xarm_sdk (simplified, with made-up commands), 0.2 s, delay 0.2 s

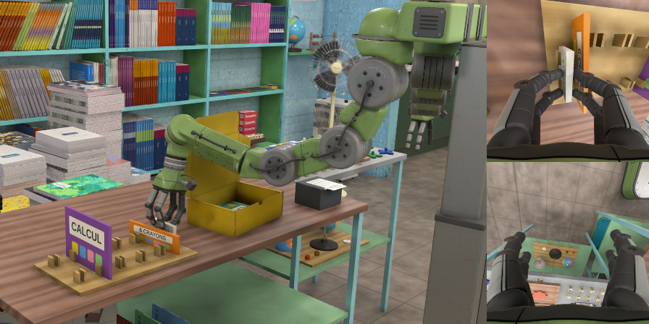R 276 -784 162, 0 0 -100, 0 100 0, 126, tips 18 -74 147, 18 74 147, -18 74 147, -18 -74 147. L 616 297 71, 5 24 -97, 18 95 24, 13, tips 18 14 147, 18 -15 147, -18 -15 147, -18 15 147. Base. Camera -445 1568 675, 52 -82 -25, -84 -55 4
right.set_servo_cartesian([275.7, -784.0, 162.5, 179.9, -0.1, 180.0])
right.set_gripper_position(850)
right.move_thumb(18.4, -73.8, 146.7)
right.move_index(18.4, 73.6, 146.7)
right.move_middle(-18.4, 73.6, 146.7)
right.move_ring(-18.4, -73.6, 146.7)
left.set_servo_cartesian([616.5, 296.5, 70.7, 166.1, 0.2, 169.1])
left.set_gripper_position(88)
left.move_thumb(18.4, 14.3, 146.8)
left.move_index(18.4, -14.7, 146.6)
left.move_middle(-18.4, -15.1, 146.6)
left.move_ring(-18.4, 14.7, 146.6)
base.move(0.0, 0.0, 0.0)

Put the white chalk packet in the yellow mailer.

right.set_servo_cartesian([275.8, -783.9, 162.6, 180.0, -0.1, 180.0])
left.set_gripper_position(0)
left.move_thumb(18.4, 10.4, 146.1)
left.move_index(18.4, -11.2, 145.9)
left.move_middle(-18.4, -11.2, 145.8)
left.move_ring(-18.4, 10.8, 145.8)
base.move(0.0, 0.1, 0.0)
